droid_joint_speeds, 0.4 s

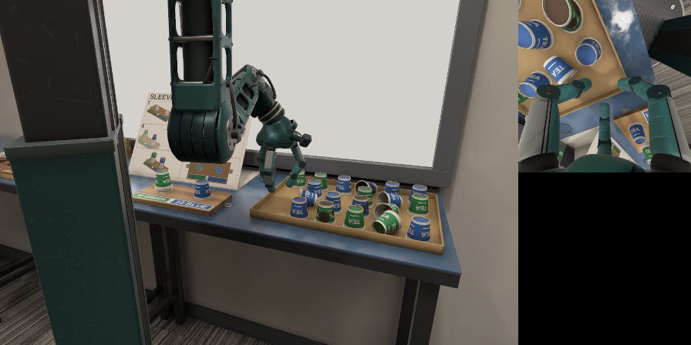R joints -58 -14 124 -37 -93 -118, 258 165 85, -1 0 -100, -98 19 1, 46, tips 0 -31 152, 27 16 152, -27 15 152. Torso joints 745. Base. Camera -27 -532 356, 31 90 -31, 94 -33 -1

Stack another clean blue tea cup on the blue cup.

[0.54, 0.06, -0.13, 0.02, 0.08, 0.00, 0.69, 0.000, 0.000, 0.000, 0.000, 0.000, 0.000, 0.000, 0.000, 0.000, 0.000, 0.000, 0.000, 0.000]
